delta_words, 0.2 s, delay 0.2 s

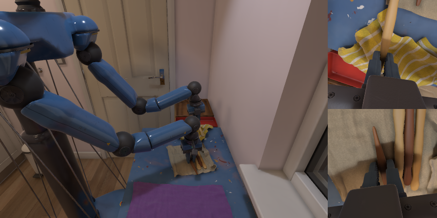R 107 667 649, 0 100 0, 98 0 21, 17. L 171 578 863, 10 99 1, -99 10 -11, 11. Base. Camera 1504, -2 48 87, 100 5 0

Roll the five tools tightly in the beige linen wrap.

R right 0 close 3 L right 0 close 3
